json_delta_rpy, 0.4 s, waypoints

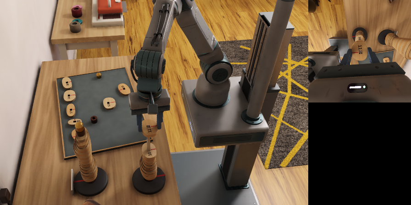R 372 380 286, 1 3 -100, 100 9 1, 48. Base. Camera 438 1070 1014, -9 -73 -67, -99 11 1

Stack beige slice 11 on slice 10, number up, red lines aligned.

{"arm": {"position": {"x": -0.4, "y": -5.0, "z": -53.7}, "rotation": {"roll": 24.9, "pitch": 2.5, "yaw": 1.1}, "grip": 0.40}}
